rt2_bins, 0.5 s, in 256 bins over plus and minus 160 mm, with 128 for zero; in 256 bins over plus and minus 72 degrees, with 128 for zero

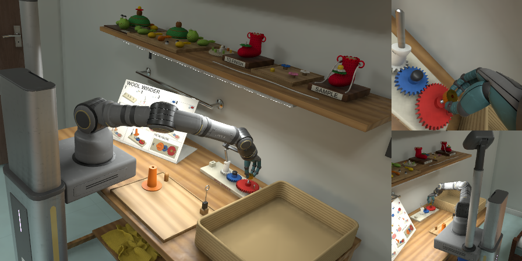R 528 -369 86, 0 0 -100, 99 -11 0, 21, tips 12 23 105, 21 57 105, 5 56 105. Base. Camera -587 -1003 811, 70 59 -41, 67 -73 10

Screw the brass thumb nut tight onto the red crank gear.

0 126 128 121 126 127 128 236 129 128 128 128 128 128 128 128 128 128 128 128
